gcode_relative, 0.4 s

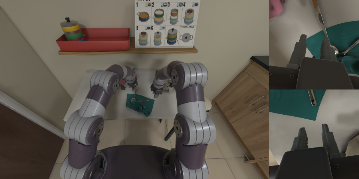R 511 -161 84, 10 0 -99, 99 10 10, 31. L 585 19 86, 25 -6 -97, -70 -70 -14, 30. Base. Head 0 48. Camera 22 -1 692, 67 0 -74, 0 -100 0

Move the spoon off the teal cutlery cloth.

T1 G91 G1 X0.3 Y-0.1 Z-1.4 A0.0 B2.6 C-0.9 S27.9
T2 G91 G1 X2.9 Y-6.4 Z-8.5 A-2.3 B2.3 C15.2 S27.5
